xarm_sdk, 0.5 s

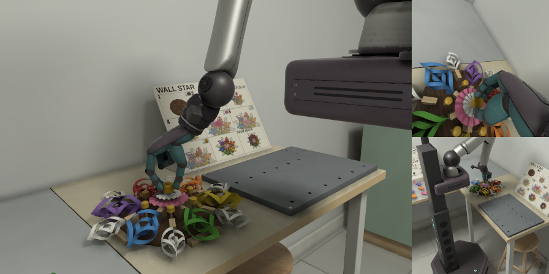R 421 202 66, -2 2 -100, 76 65 0, 17, tips 11 27 124, 23 59 124, 6 59 125, -10 43 56, -22 42 51. Base. Camera -164 572 339, 75 -62 -24, -65 -76 -3
arm.set_servo_cartesian([420.6, 201.5, 65.6, -179.7, -1.7, 130.4])
arm.set_gripper_position(147)
arm.move_thumb(11.0, 27.3, 123.7)
arm.move_index(23.4, 58.9, 124.4)
arm.move_middle(6.0, 58.9, 124.7)
arm.move_ring(-9.7, 42.8, 55.9)
arm.move_little(-21.9, 41.6, 51.1)
base.move(0.0, 0.0, 0.0)

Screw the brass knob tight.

arm.set_servo_cartesian([420.0, 198.5, 65.0, -180.1, 0.3, 60.3])
arm.set_gripper_position(12)
arm.move_thumb(20.0, 48.3, 117.7)
arm.move_index(22.3, 52.2, 121.8)
arm.move_middle(5.9, 53.3, 122.1)
arm.move_ring(-9.8, 43.0, 55.7)
arm.move_little(-21.3, 40.9, 51.1)
base.move(-0.2, 0.1, 0.0)
